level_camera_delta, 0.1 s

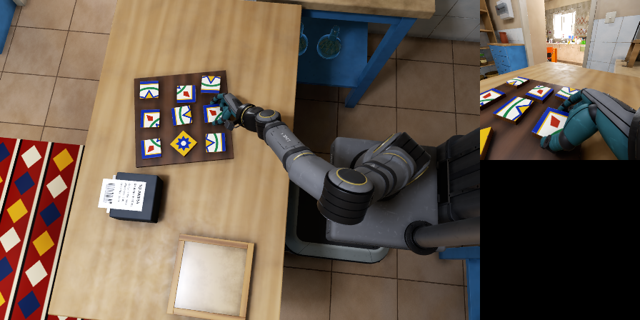R -87 1010 418, -68 73 -8, -12 0 99, 34, tips 13 7 105, 13 70 105, 5 37 56. Base. Camera 1032, -1 97 26, 100 1 0

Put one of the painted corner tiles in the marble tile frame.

R500500499500500500485t500510499i501491499m500501497 B500500500
